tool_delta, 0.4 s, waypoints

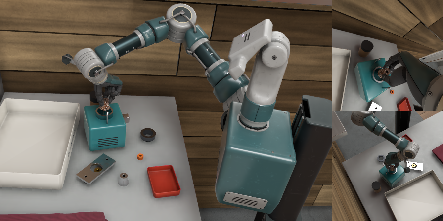R -130 780 1084, 0 100 -2, 48 2 88, 15, tips 16 31 124, 25 61 125, 5 60 124, -10 42 56, -22 41 51. Base. Camera 953, 6 59 80, 99 -11 0

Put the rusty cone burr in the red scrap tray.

R500500496500500526486t502534485i496482493m500485492r500500500l500501499 B500500500
